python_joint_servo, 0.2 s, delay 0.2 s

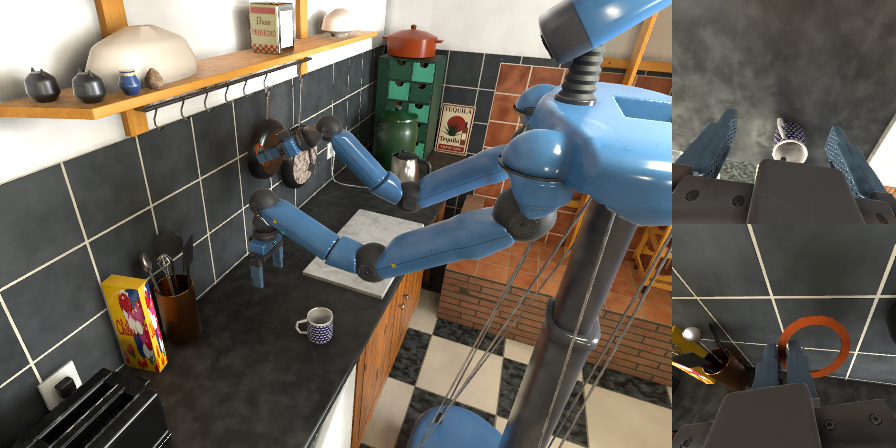R joints -18 54 81 0 -72 1, 807 20 475, 85 28 -45, 30 -95 -3, 11. L joints 0 49 65 0 -114 0, 683 216 218, 0 0 -100, 0 -100 0, 94. Torso joints 795. Camera 136 1030 943, 34 -80 -50, -92 -40 3
right.servo_j([-0.311, 0.941, 1.422, 0.008, -1.253, 0.024])
right.gripper.move(0.011)
left.servo_j([0.000, 0.850, 1.136, -0.001, -1.986, -0.002])
left.gripper.move(0.094)
torso.move(0.795)

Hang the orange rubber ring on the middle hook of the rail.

right.servo_j([-0.378, 1.067, 1.269, -0.050, -0.997, 0.052])
right.gripper.move(0.000)
